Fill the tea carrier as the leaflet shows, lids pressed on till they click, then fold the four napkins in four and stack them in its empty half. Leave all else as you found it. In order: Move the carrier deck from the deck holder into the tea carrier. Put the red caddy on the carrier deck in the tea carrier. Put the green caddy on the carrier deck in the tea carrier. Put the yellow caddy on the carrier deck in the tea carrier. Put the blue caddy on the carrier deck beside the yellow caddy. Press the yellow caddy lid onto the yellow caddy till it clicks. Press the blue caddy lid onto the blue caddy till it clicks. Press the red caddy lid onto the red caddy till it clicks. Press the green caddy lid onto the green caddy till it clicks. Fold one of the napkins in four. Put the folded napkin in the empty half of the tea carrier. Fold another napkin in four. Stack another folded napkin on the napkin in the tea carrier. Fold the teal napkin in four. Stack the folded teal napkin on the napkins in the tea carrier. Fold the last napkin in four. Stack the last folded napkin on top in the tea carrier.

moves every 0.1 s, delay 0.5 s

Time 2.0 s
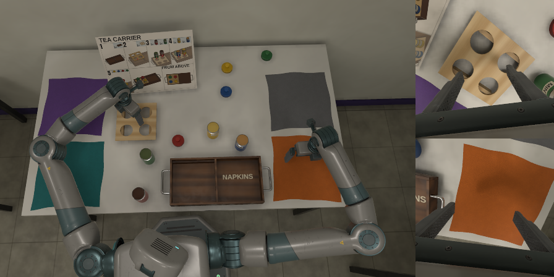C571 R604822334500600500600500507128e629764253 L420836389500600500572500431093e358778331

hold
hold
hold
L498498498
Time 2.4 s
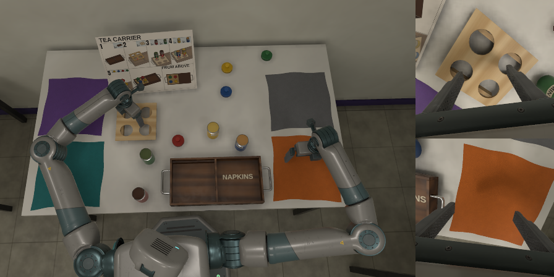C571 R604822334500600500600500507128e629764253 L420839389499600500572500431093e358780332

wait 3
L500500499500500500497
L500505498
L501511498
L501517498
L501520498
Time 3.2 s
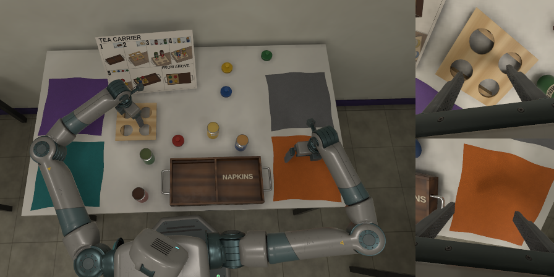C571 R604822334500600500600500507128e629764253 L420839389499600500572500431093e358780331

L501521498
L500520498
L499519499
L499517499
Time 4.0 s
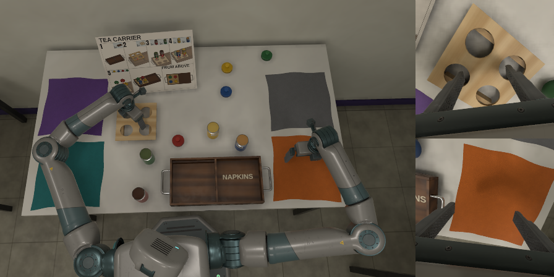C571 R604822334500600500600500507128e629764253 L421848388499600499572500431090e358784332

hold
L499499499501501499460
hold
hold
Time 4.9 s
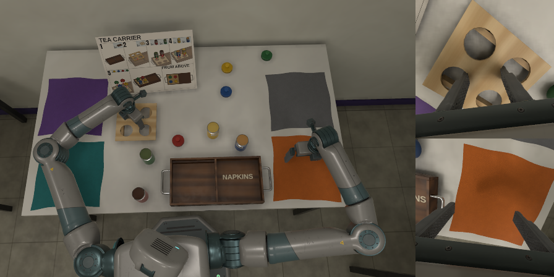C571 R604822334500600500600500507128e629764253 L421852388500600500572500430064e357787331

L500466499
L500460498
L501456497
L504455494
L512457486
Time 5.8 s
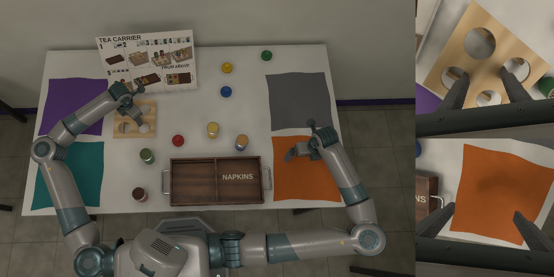C571 R604822334500600500600500507128e629764253 L421840388500600500572500431064e357781331

L543497452
L544499451
L544499451
L544499451
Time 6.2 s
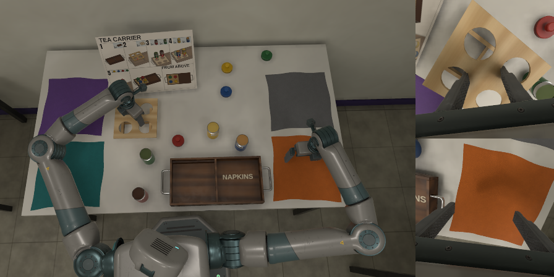C571 R604822334500600500600500507128e629764253 L427828382500600500572501431064e359774331

L544499451
L544499452
L544499451e535492510
L544499451e537490509
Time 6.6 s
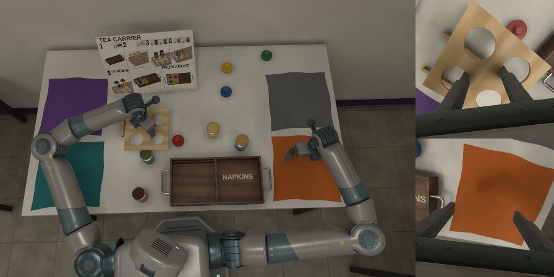C571 R604822334500600500600500507128e629764253 L440827367499600501572501431064e364771333

L544499451e540489508
L544500452
L543501452
L544503452
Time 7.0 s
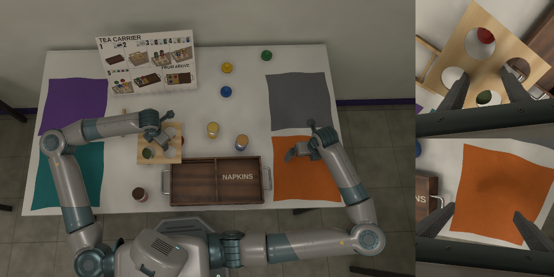C571 R604822334500600500600500507128e629764253 L455827352499600501572501431064e372770336

L543506453
L540511456
L534517462
L522522474
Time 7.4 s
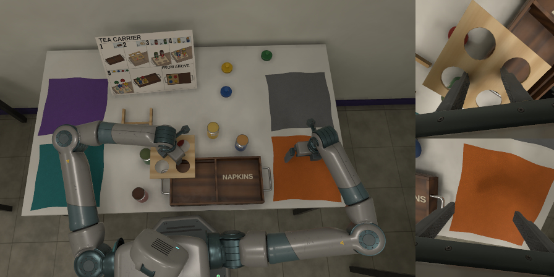C571 R604822334500600500600500507128e629764254 L469827337499600501572501431064e385766338

L511523486
L503517494
hold
hold
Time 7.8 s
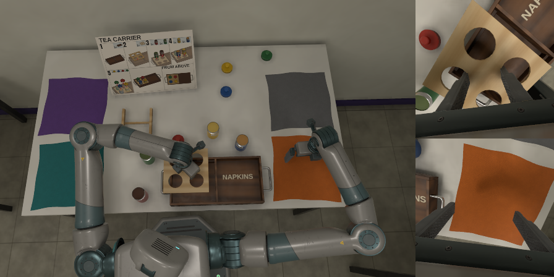C571 R604822334500600500600500507128e629764254 L483829322499600500572501431064e401764340

hold
hold
L500504499500499500500
L500509499
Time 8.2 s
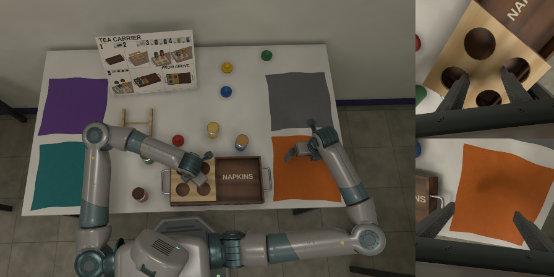C571 R604822334500600500600500507128e629764254 L489836316500600500572500430064e408767341

L500513499
L499513499
L499512499
L499510498
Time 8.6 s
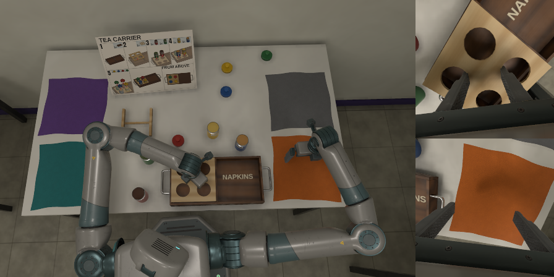C571 R604822334500600500600500507128e629764254 L489837316500600500572500430064e408768341

L499509498
L499508499
L499509499
L499508499
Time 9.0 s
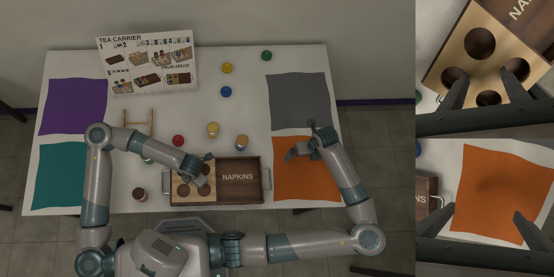C571 R604822334500600500600500507128e629764254 L489841316500600500572500431064e409770341

L499505499
hold
hold
hold
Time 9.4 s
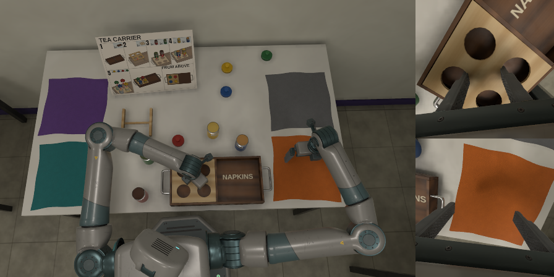C571 R604822334500600500600500507128e629764254 L489844315500600500572500431064e409772342

hold
L500500499
L500502499
L499504499
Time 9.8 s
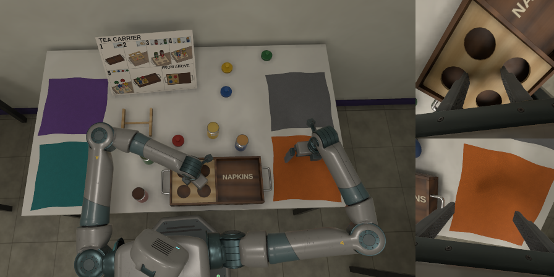C571 R604822334500600500600500507128e629764254 L489846315500600500572500431064e409774342

L499504499
L499504499
L499504499
hold
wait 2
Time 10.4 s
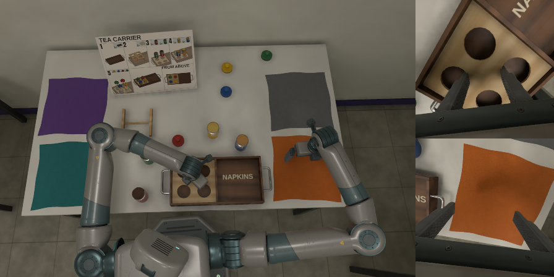C571 R604822334500600500600500507128e629764254 L489847316500600500572500431064e409774342

L499502498499500500512
L499501498499500500524
L499500498
L499497499
L499496499
L499496499
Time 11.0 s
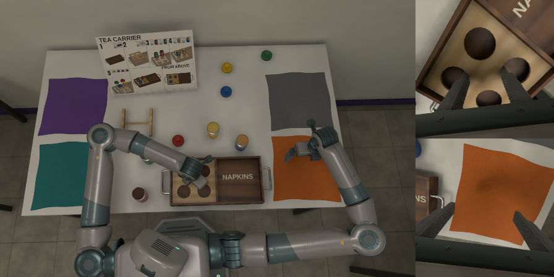C571 R604822334500600500600500507128e629764254 L489848316500600501572501431064e409775342

hold
hold
hold
L499498499
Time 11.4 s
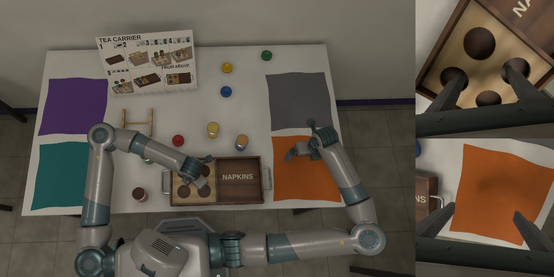C571 R604822334500600500600500507128e629764254 L489848315500600500572500431088e409775342

R499494499e500496501 L499494499e501493500
R499487499e500488501 L499487499e501485500
R499477499e500479501 L499477499e501477500
R499469498e500472501 L499469499e501472500
R499465498e499469501 L499465499e501469500
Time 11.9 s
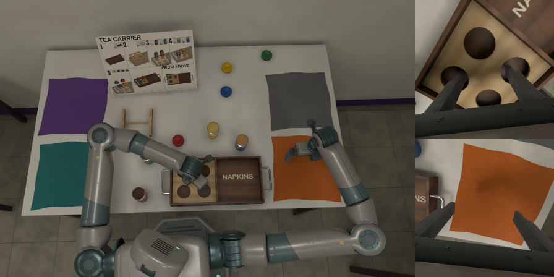C571 R604822334500600500600500507128e629764254 L489847315500600500572500431088e409775342

R499466498e499470501 L499467499e501470500
R499470499e500472502 L500471499e501473500
R499472499e500473502 L500472499e501474500
R499475499e501475502 L500476499e501476501
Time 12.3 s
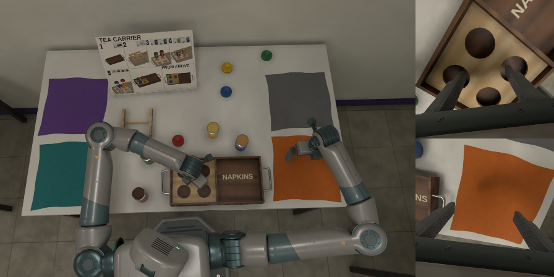C571 R604819334500600500600500507128e629760254 L489844315500600500572500431088e409771342

R499482499e501482501 L499483499e501482501
hold
hold
hold
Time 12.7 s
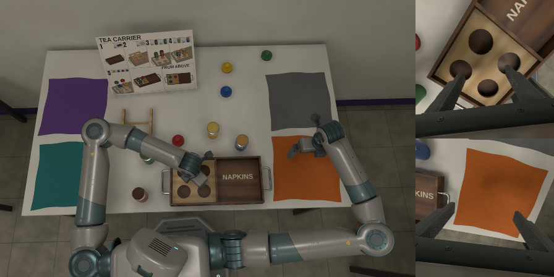C571 R604808334500600500600500507128e629751253 L489833315500600500572500431088e409761342

hold
hold
hold
B499495504
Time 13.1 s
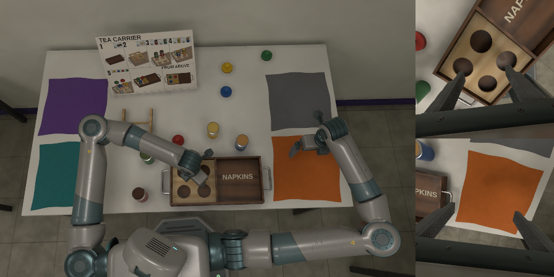C571 R604802334500600500600500507128e629744254 L489827315500600500572500431088e409754342

B498487511
B497479519
B496471526
B495463532
B494456537
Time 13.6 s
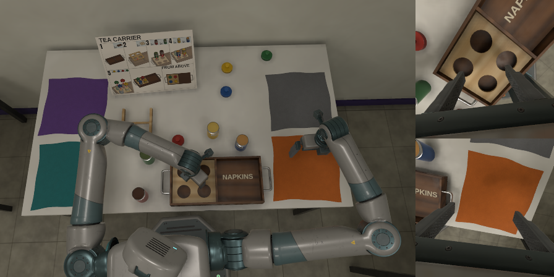C571 R604802334500600500600500507128e629744254 L489827315500600500572500431088e409754342

B493451542
B493447547
B493443551
B493440553
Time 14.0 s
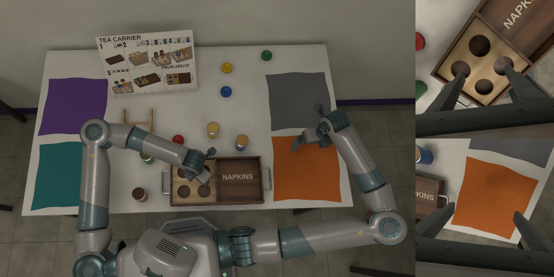C571 R607802342500600500599500514128e635744261 L494827316500600500577500436088e411754338

B493438555
B493437555
B492438554
B492440552
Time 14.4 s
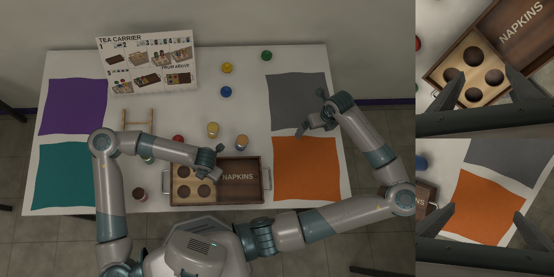C571 R612802359500600500596500527128e650744282 L503827318500600500585500447088e418754330

B493443550
R499498498 B494448546
L499499499 B494453542
B494459537
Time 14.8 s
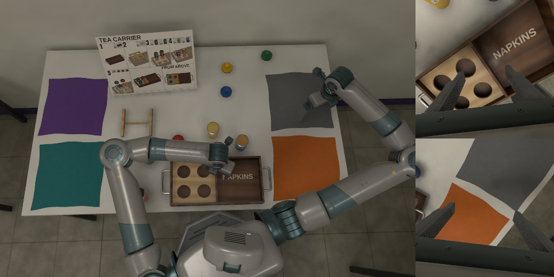C571 R615802381500600500591500543128e665744311 L514827323500600500592500462088e428754320

B495465531
B496473524
B497481517
B498489510
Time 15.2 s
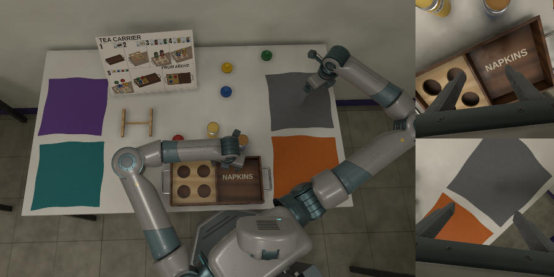C571 R614802401500600500583500555128e675744340 L524827328500600500597500476088e439754312

hold
hold
hold
hold
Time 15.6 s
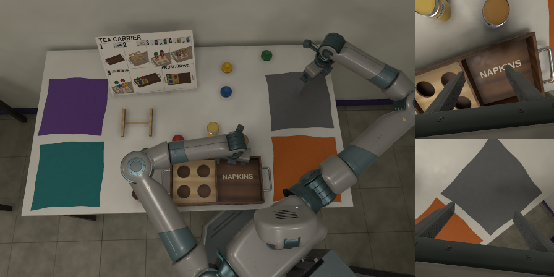C571 R613802412500600499578500562128e678743359 L529827332500600499599500484088e446754308

hold
hold
hold
hold
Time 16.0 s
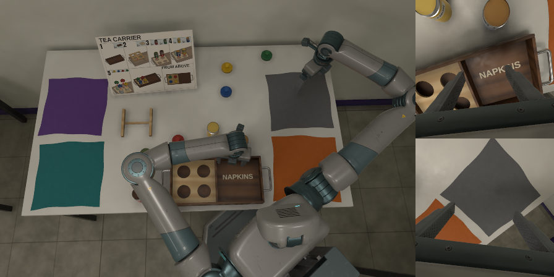C571 R612802413500600500577500563128e679743362 L529827332500600500599500485088e448754307

L484499493
L469499488
L452499483
L443499480
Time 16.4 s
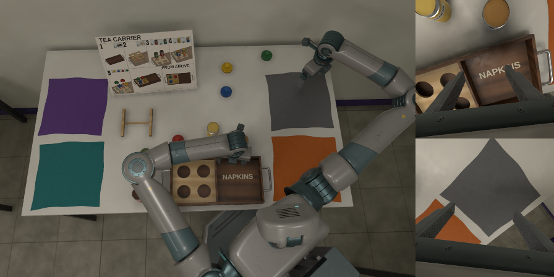C571 R612802414500600500577500563128e679744362 L529827332500600499599500485088e448754308

L439499479
L438499478
L438500478
L437500478500500500497
